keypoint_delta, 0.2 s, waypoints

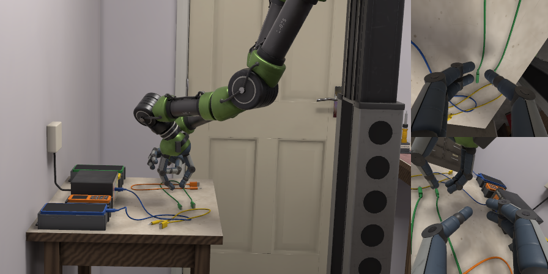R -127 437 1918, -34 20 -92, -84 -50 20, 21, tips 0 -20 146, 12 19 147, -12 19 146. L -71 462 1815, 5 100 1, 96 -5 27, 15, tips 0 17 145, 12 -16 147, -12 -16 147. Base. Camera 1347, 1 17 98, 100 -3 0

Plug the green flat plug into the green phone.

R500500500496498501504502499t500500500i500500500m500500500 L501506501504500501495500500t500500500i500501500m500500500 B500500500
